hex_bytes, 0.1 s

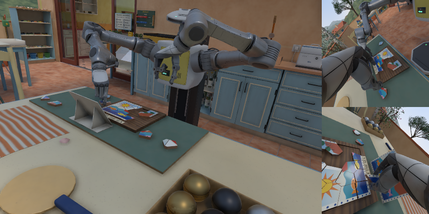R -240 361 915, 3 100 -6, 28 -7 -96, 15, tips 15 29 134, 16 74 135, 7 47 75, -11 44 67. L 31 201 815, -5 100 4, 80 6 -59, 39, tips 12 -13 134, 17 -88 136, 7 -47 80, -11 -43 71. Base. Camera 444, 3 37 93, 100 -8 0

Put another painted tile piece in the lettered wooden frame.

85C8598017FA7EF8E8FF18008008008008008008008008008008008007EE89B7F68008008009F9800800800800800800800800800800800800800800800
